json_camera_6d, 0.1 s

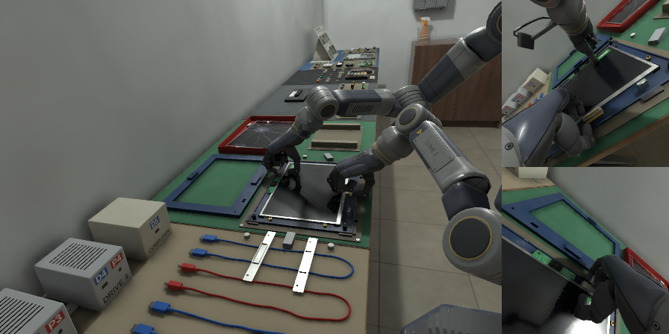R 91 21 970, 9 90 42, -94 -7 34, 17, tips 17 23 106, 17 68 108, 6 43 74, -10 40 64, -21 39 59. L 241 73 825, -2 89 45, 94 17 -30, 11, tips 17 -29 106, 17 -66 108, 7 -44 74, -10 -40 65, -22 -39 60. Base. Camera 444, -10 -90 -42
{"right": {"position": [0.091, 0.021, 0.970], "rotation": [-0.334, 0.423, -0.842, -0.938, -0.066, 0.339], "gripper": 0.017, "thumb": [0.017, 0.023, 0.106], "index": [0.017, 0.068, 0.108], "middle": [0.006, 0.043, 0.074], "ring": [-0.010, 0.040, 0.064], "little": [-0.021, 0.039, 0.059]}, "left": {"position": [0.241, 0.073, 0.825], "rotation": [0.340, -0.416, 0.843, 0.940, 0.167, -0.297], "gripper": 0.011, "thumb": [0.017, -0.029, 0.106], "index": [0.017, -0.066, 0.108], "middle": [0.007, -0.044, 0.074], "ring": [-0.010, -0.040, 0.065], "little": [-0.022, -0.039, 0.060]}, "base": [0.000, 0.000, 0.000]}

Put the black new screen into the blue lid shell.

{"right": {"position": [0.091, 0.022, 0.970], "rotation": [-0.334, 0.423, -0.842, -0.938, -0.067, 0.339], "gripper": 0.015, "thumb": [0.017, 0.026, 0.106], "index": [0.017, 0.067, 0.108], "middle": [0.006, 0.044, 0.074], "ring": [-0.010, 0.040, 0.066], "little": [-0.021, 0.039, 0.060]}, "left": {"position": [0.240, 0.061, 0.819], "rotation": [0.340, -0.416, 0.843, 0.940, 0.167, -0.297], "gripper": 0.011, "thumb": [0.017, -0.029, 0.106], "index": [0.018, -0.066, 0.107], "middle": [0.007, -0.044, 0.074], "ring": [-0.010, -0.040, 0.066], "little": [-0.022, -0.039, 0.060]}, "base": [0.000, 0.000, 0.000]}
